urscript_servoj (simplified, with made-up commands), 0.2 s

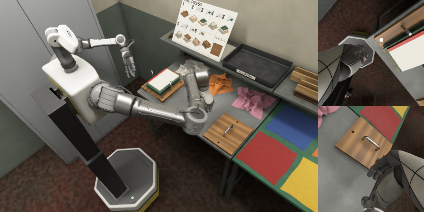R joints 42 64 -53 107 67 -97 140, 575 -379 957, -7 42 -91, -9 -91 -41, 50, tips 13 17 134, 25 82 135, 6 85 135, -11 89 131. L joints 37 62 -49 93 -72 74 -61, 513 180 1016, -10 -95 -30, 23 -31 92, 20, tips 30 -105 101, 29 -152 108, 6 -128 133, -19 -156 105. Torso joints 850. Base. Camera -156 -923 2050, 38 53 -76, 70 -70 -14
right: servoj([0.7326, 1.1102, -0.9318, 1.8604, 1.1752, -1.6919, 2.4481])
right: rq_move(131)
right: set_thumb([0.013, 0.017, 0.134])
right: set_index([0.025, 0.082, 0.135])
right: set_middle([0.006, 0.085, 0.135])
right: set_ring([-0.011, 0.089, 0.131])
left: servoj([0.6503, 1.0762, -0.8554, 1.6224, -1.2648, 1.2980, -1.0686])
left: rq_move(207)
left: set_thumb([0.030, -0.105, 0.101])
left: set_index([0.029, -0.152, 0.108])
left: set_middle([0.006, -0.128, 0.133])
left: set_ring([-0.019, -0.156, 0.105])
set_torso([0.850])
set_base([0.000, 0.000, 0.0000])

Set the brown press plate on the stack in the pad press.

right: servoj([0.7244, 1.1303, -0.9821, 1.7993, 1.0528, -1.6789, 2.3925])
right: rq_move(114)
right: set_thumb([0.012, 0.014, 0.134])
right: set_index([0.025, 0.088, 0.135])
right: set_middle([0.006, 0.089, 0.135])
left: set_thumb([0.031, -0.104, 0.101])
left: set_index([0.029, -0.155, 0.104])
left: set_ring([-0.019, -0.157, 0.106])
